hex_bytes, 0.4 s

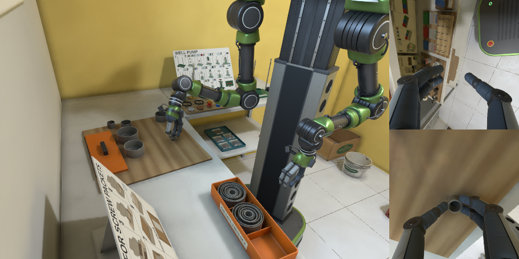R -73 612 990, 0 100 0, 44 0 90, 20, tips 0 -19 146, 12 18 147, -12 18 147. L 397 671 749, -40 89 -23, 77 46 45, 40, tips 0 29 145, 12 -28 147, -12 -28 147. Base. Camera 1450, 2 51 86, 100 -4 0

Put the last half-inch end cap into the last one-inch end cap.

8027F9726800800800F8F80084E7E58007BF7E98007BE7E8800800800800800800B01800800800800800800800800800800800800
